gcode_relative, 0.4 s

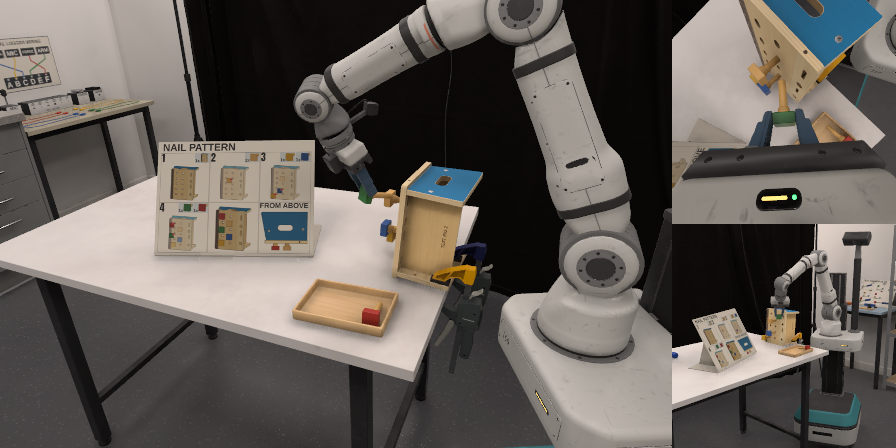R 416 -271 223, -43 -20 -88, -41 91 -1, 32. Base. Camera 492 645 570, -1 -91 -43, -100 3 -4

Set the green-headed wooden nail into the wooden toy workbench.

G91 G1 X-29.8 Y-83.5 Z9.2 A-0.7 B0.3 C-20.8 S21.9
